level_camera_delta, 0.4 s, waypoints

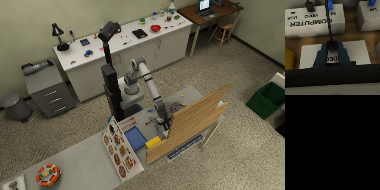R 197 1275 654, 31 80 -51, 86 -1 51, 20. Base. Camera 1481, 0 78 62, 100 1 0

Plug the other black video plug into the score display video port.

R504500493500500500480 B500500500
